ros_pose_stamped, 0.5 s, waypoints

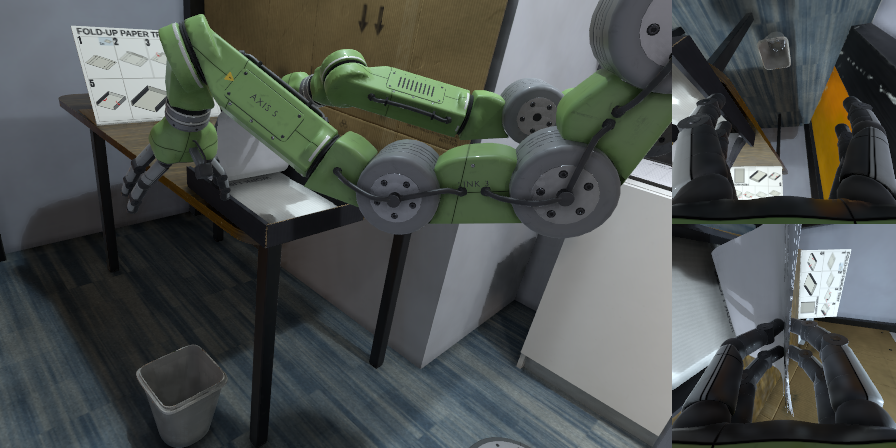R 748 198 956, 91 1 -42, 42 2 91, 0, tips 18 -6 148, 18 9 148, -18 8 149, -18 -6 148. L 598 461 869, 40 -4 -91, 8 100 0, 126, tips 18 74 147, 18 -74 147, -18 -74 147, -18 74 147. Base. Camera -80 716 1182, 67 -60 -44, -62 -78 12
right_pose: {position: {x: 0.7481, y: 0.1982, z: 0.9558}, orientation: {x: 0.589, y: 0.604, z: 0.379, w: 0.380}}
right_gripper: {position: 0.0000}
right_thumb: {thumb_x: 0.0184, thumb_y: -0.0063, thumb_z: 0.1476}
right_index: {index_x: 0.0184, index_y: 0.0093, index_z: 0.1484}
right_middle: {middle_x: -0.0184, middle_y: 0.0084, middle_z: 0.1486}
right_ring: {ring_x: -0.0184, ring_y: -0.0063, ring_z: 0.1478}
left_pose: {position: {x: 0.5983, y: 0.4612, z: 0.8693}, orientation: {x: 0.040, y: 0.978, z: -0.011, w: 0.207}}
left_gripper: {position: 0.1261}
left_thumb: {thumb_x: 0.0181, thumb_y: 0.0743, thumb_z: 0.1465}
left_index: {index_x: 0.0184, index_y: -0.0736, index_z: 0.1466}
left_middle: {middle_x: -0.0184, middle_y: -0.0741, middle_z: 0.1467}
left_ring: {ring_x: -0.0184, ring_y: 0.0740, ring_z: 0.1468}
base: {forward: 0.0000, left: 0.0000, turn_left: 0.000}

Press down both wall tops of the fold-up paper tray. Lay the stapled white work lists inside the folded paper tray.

right_pose: {position: {x: 0.6583, y: 0.1949, z: 0.8522}, orientation: {x: 0.644, y: 0.656, z: 0.274, w: 0.282}}
right_thumb: {thumb_x: 0.0183, thumb_y: 0.0292, thumb_z: 0.1228}
right_index: {index_x: 0.0184, index_y: -0.0396, index_z: 0.1087}
right_middle: {middle_x: -0.0184, middle_y: -0.0400, middle_z: 0.1084}
right_ring: {ring_x: -0.0184, ring_y: 0.0394, ring_z: 0.1102}
left_pose: {position: {x: 0.5986, y: 0.4613, z: 0.8689}, orientation: {x: 0.040, y: 0.978, z: -0.010, w: 0.207}}
left_gripper: {position: 0.1258}
left_thumb: {thumb_x: 0.0184, thumb_y: 0.0736, thumb_z: 0.1466}
left_index: {index_x: 0.0184, index_y: -0.0740, index_z: 0.1464}
left_middle: {middle_x: -0.0184, middle_y: -0.0737, middle_z: 0.1474}
left_ring: {ring_x: -0.0184, ring_y: 0.0736, ring_z: 0.1470}
base: {forward: -0.0001, left: 0.0000, turn_left: 0.000}
